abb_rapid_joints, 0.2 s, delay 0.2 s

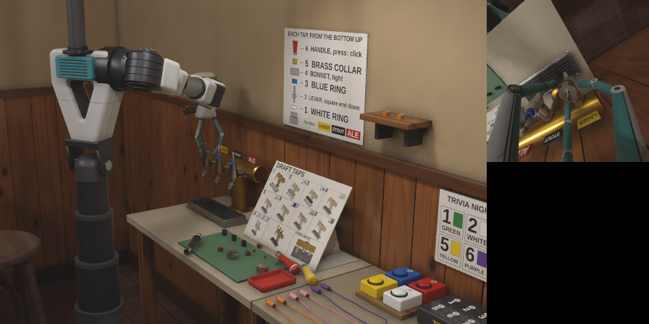R joints 71 7 -74 56 67 -90 51, 708 -29 238, 0 0 -100, 100 -8 0, 47, tips 0 -30 200, 26 15 199, -26 15 199. Torso joints 528. Base. Camera -1595 -1310 882, 87 42 -25, 43 -90 0
MoveAbsJ [71.4,6.7,-74.3,55.5,67.1,-90.3,50.5], vmax, fine, tool0;
g_MoveTo 46.8;
Set_thumb [0.0,-29.9,199.5];
Set_index [25.7,14.8,199.2];
Set_middle [-26.0,14.7,199.1];
Set_torso [527.8];
Set_base [0.0,0.0,0.0];

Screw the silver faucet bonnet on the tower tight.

MoveAbsJ [73.7,7.6,-79.3,56.0,71.9,-87.9,-6.4], vmax, fine, tool0;
g_MoveTo 46.6;
Set_thumb [0.0,-30.5,199.5];
Set_index [25.9,14.8,199.1];
Set_middle [-26.2,14.7,199.1];
Set_base [0.0,0.1,0.0];
